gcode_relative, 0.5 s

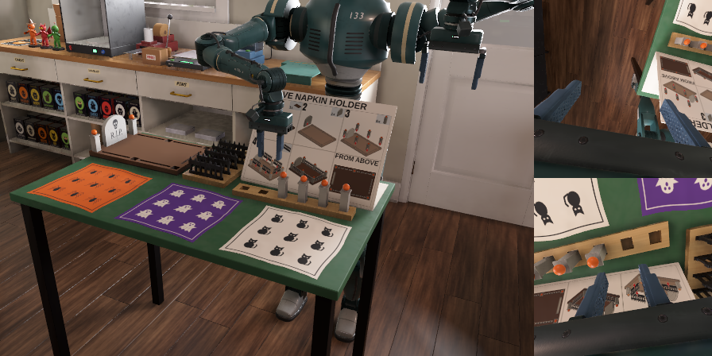R 472 -54 135, 0 0 -100, 4 -100 0, 44. L 374 371 373, 0 0 -100, 0 -100 0, 110. Base. Camera 1599 457 634, -82 -38 -42, -43 90 2

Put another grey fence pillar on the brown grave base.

T1 G91 G1 X8.0 Y30.1 Z-11.5
